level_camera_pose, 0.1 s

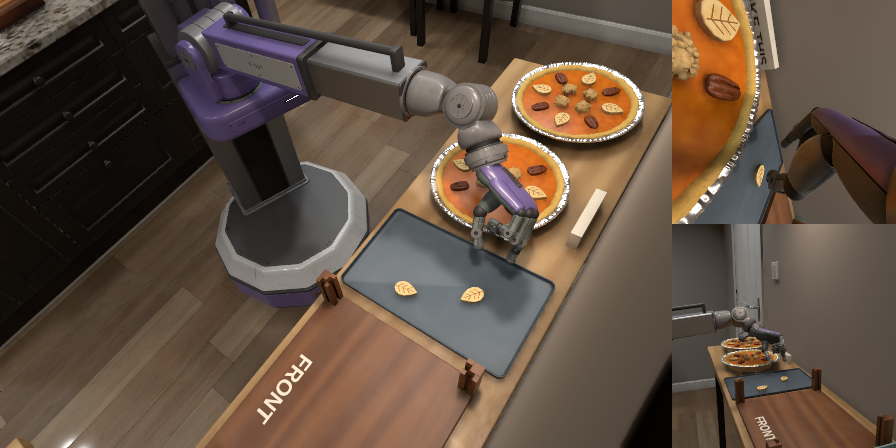R 152 639 385, -38 73 -57, 83 0 -55, 19, tips 15 21 122, 15 74 123, 6 36 86, -8 31 79, -18 33 71. Base. Camera 1543, -14 80 58, 99 17 0
R538660346462573443583500445019t500500500i500500500m500500500r500500500l500500500 B500500500

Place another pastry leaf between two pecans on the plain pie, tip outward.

R533660340449573454567500426019t500499500r500500499
